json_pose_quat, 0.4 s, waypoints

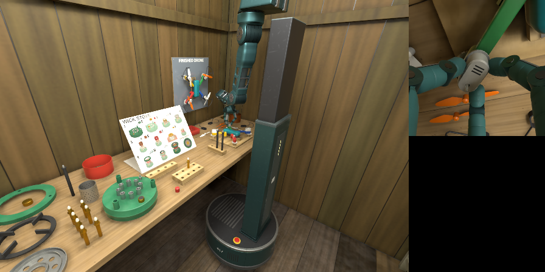R 308 -224 856, 1 -2 -100, 71 71 -1, 26, tips 0 -22 153, 18 10 152, -18 11 152. Base. Camera -443 964 1352, 59 -70 -40, -76 -65 1
{"arm": {"position": [0.308, -0.224, 0.856], "rotation": [0.009, 0.384, 0.923, -0.009], "gripper": 0.026, "thumb": [0.000, -0.022, 0.153], "index": [0.018, 0.010, 0.152], "middle": [-0.018, 0.011, 0.152]}, "base": [0.000, 0.000, 0.000]}

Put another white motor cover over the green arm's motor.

{"arm": {"position": [0.308, -0.224, 0.855], "gripper": 0.030, "thumb": [0.000, -0.024, 0.153], "index": [0.019, 0.011, 0.152], "middle": [-0.019, 0.011, 0.152]}}
